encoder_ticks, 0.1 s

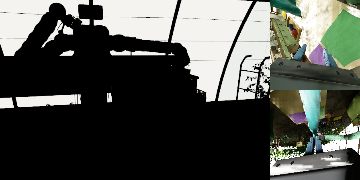R joints 63 30 -34 114 97 -88 -16, 691 -18 1327, 0 76 -65, -100 0 0, 5. L joints 53 83 -62 107 122 -55 28, 686 481 1037, 24 -66 -71, -24 67 -70, 58. Torso joints 755. Base. Camera 1862 -8 1282, -95 22 -23, 22 98 1
2763,2387,1661,3341,3149,1046,1871,5,2646,2995,1346,3267,3433,1421,2369,58,755,0,0,2048

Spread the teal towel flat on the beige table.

2763,2387,1661,3340,3148,1046,1871,7,2646,2995,1346,3266,3434,1421,2369,59,755,0,0,2048
